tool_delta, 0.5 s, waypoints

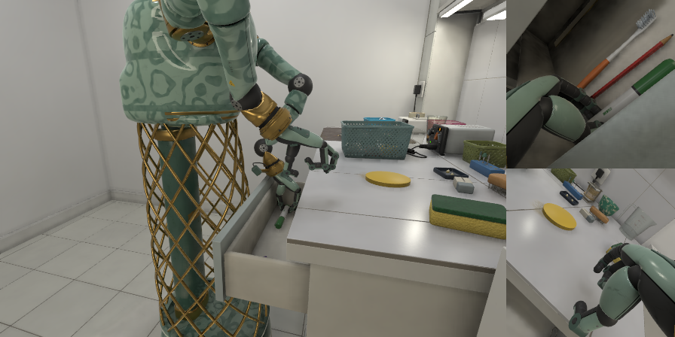R 114 160 495, 18 98 12, 98 -16 -15, 31, tips 13 9 91, 13 69 91, 6 37 63. L 100 347 745, -11 99 -1, -97 -11 22, 10, tips 13 -27 104, 18 -49 105, 6 -50 104. Camera 957, 0 28 96, 100 1 0

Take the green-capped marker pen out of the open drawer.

R550538487495506494500t499501500i500500500m500500500 L502500360497502493490t506463479i498524486m499514493
